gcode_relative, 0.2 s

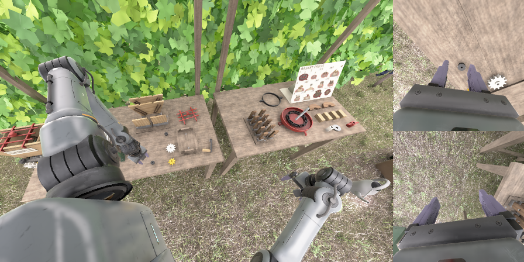R 628 -132 223, 0 0 -100, 0 100 0, 94. L 51 463 77, 0 0 -100, 90 44 0, 46. Base. Head 57 60. Camera 196 56 904, 27 42 -87, 84 -54 0

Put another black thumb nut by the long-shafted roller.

T2 G91 G1 X21.1 Y-15.7 Z-23.9 A0.0 B0.0 C8.8 S46.5
